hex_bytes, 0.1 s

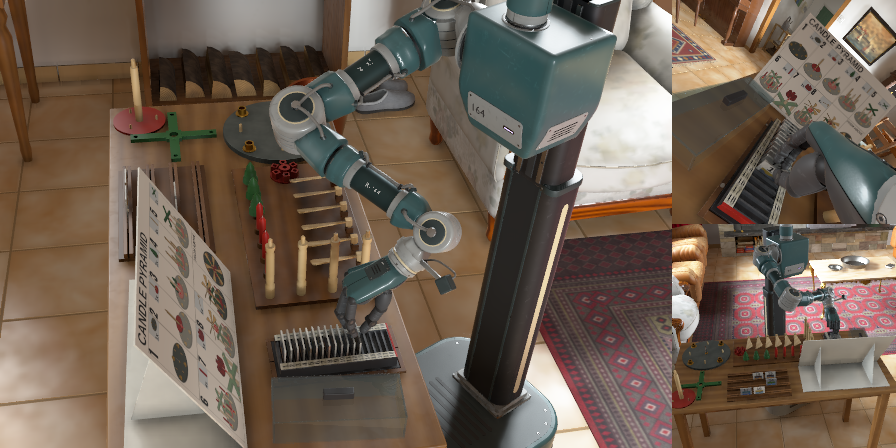R 92 1085 1057, -14 99 -5, -95 -15 -27, 5, tips 15 35 124, 24 56 126, 6 54 125, -10 43 56, -22 42 51. Base. Camera 1155, 3 63 78, 100 -5 0

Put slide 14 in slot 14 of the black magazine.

80180D7A8800800800CC57FF7DD80180082380180083380080080080D80D7E681A800800800
